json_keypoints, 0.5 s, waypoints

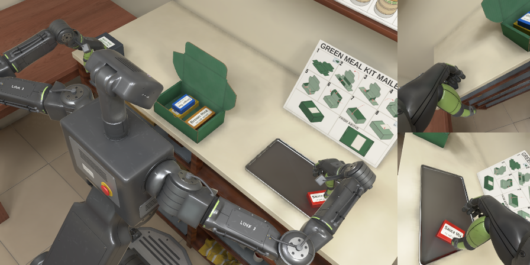R 486 -424 941, 0 1 -100, 57 82 1, 68, tips 15 6 124, 21 88 125, 4 88 125, -13 89 122, -27 89 109. L 279 476 1001, 0 -1 -100, -100 -5 0, 70, tips 15 -4 125, 21 -89 125, 4 -89 125, -13 -89 122, -27 -88 110. Base. Camera -383 -637 2084, 49 43 -76, 70 -72 5
{"right": {"points": [485.7, -424.6, 1061.3, 461.1, -459.5, 940.9, 511.4, -387.8, 941.7], "thumb": [15.3, 5.7, 124.3], "index": [21.1, 88.1, 125.4], "middle": [3.6, 88.3, 125.1], "ring": [-12.7, 88.7, 121.6], "little": [-27.1, 89.4, 109.1]}, "left": {"points": [278.7, 477.3, 1121.1, 233.9, 473.6, 1001.1, 323.7, 478.3, 1001.2], "thumb": [14.5, -4.3, 124.8], "index": [21.1, -89.3, 125.5], "middle": [3.7, -89.1, 125.4], "ring": [-12.7, -89.5, 121.6], "little": [-26.7, -87.8, 109.5]}, "base": [0.0, 0.0, 0.000]}

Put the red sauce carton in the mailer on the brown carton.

{"right": {"points": [476.6, -432.1, 996.3, 451.7, -467.7, 876.2, 502.1, -396.3, 876.4], "thumb": [15.4, 5.7, 124.3], "index": [21.1, 87.8, 125.4], "middle": [3.7, 88.5, 125.1], "ring": [-12.6, 88.9, 121.6], "little": [-27.2, 90.5, 109.1]}, "left": {"points": [278.7, 477.4, 1121.2, 233.8, 473.7, 1001.2, 323.7, 478.4, 1001.2], "thumb": [14.6, -4.2, 124.8], "index": [21.1, -89.5, 125.5], "middle": [3.8, -88.9, 125.5], "ring": [-12.7, -89.6, 121.6], "little": [-27.7, -91.4, 108.2]}}
